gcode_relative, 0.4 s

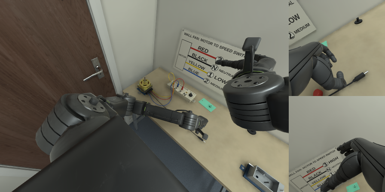R 484 71 471, 63 68 -37, 75 -65 10, 81, tips 13 -10 103, 18 89 104, 3 90 105, -11 90 102, -24 88 86. L 492 7 60, 7 -29 -95, -99 7 -9, 15, tips 14 -20 91, 14 -59 92, 6 -36 62, -8 -33 56, -18 -33 50. Camera 105 55 657, 42 45 -79, 72 -69 0

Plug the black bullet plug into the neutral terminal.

T1 G91 G1 X-0.1 Y-0.3 Z0.0
T2 G91 G1 X-7.4 Y-9.2 Z-35.8 A-7.9 B3.9 C2.1 S15.6
